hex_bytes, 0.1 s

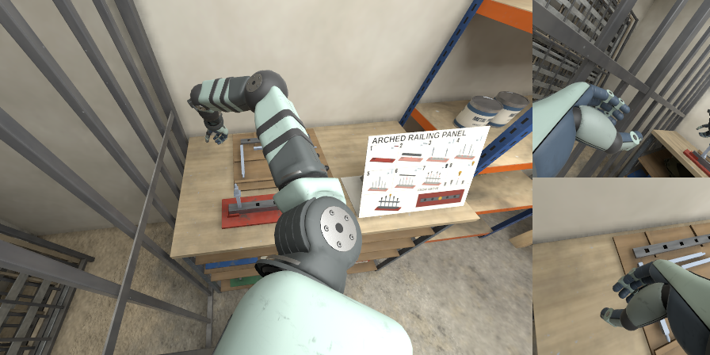R -218 549 632, -54 84 -2, 61 41 68, 26, tips 12 20 105, 17 59 105, 3 59 105, -10 59 102. L -116 570 -315, 6 -2 100, 99 15 -6, 29, tips 12 -19 104, 18 -60 106, 3 -60 105, -11 -60 102. Base. Head -64 52. Camera 687, 0 78 62, 100 0 0

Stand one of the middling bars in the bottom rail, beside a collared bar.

7C58577FB76D791884AC5800800800800800800800800800800800800800800800800800800A5F800800800800800800800800800800800800800800800800800
